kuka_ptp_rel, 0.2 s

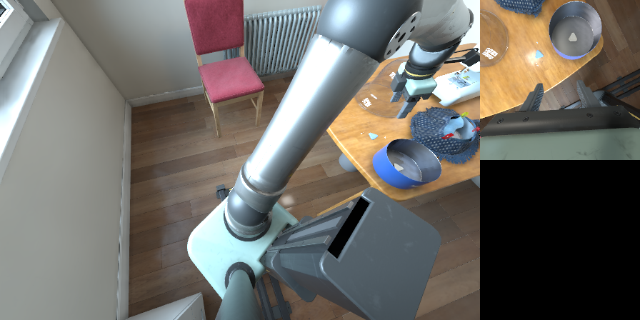R joints 87 21 -16 90 -8 56 -134, -103 -554 994, -26 -19 -95, -59 81 0, 62. Torso joints 403. Base. Camera -21 103 1396, 33 -35 -88, -72 -69 0

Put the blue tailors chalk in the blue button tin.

PTP_REL {A1 -0.04, A2 0.04, A3 0.00, A4 -0.04, A5 -0.03, A6 0.02, A7 0.05}
SET_base({forward 32.9, left -19.3, turn_left -3.57})
